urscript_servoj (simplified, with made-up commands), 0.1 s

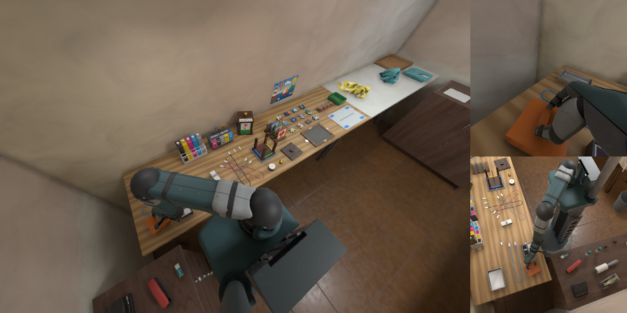R joints -45 80 100 -48 45, 416 405 56, -9 51 -85, 98 18 0, 22, tips 15 22 124, 15 73 125, 6 45 63. Torso joints 937. Base. Camera -1 134 1016, 46 -31 -83, -55 -83 0
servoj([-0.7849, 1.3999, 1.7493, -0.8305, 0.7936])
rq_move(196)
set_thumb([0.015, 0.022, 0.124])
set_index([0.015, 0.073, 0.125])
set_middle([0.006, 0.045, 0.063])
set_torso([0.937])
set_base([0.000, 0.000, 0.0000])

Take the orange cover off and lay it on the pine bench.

servoj([-0.7828, 1.4248, 1.7282, -0.8364, 0.7928])
rq_move(237)
set_thumb([0.020, 0.067, 0.104])
set_index([0.022, 0.030, 0.105])
set_base([0.000, 0.000, -0.0003])
